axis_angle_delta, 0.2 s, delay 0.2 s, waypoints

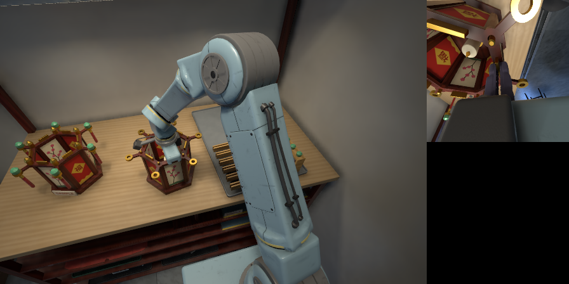R 502 191 193, 0 0 -100, -98 -18 0, 4. Base. Camera 18 164 748, 67 -18 -72, -25 -97 0

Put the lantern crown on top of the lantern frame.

position: 0.0 0.0 -0.1; rotation: -0.08 -0.36 -0.93 0.6; gripper: 1.4
base: 0.0 0.1 0.0
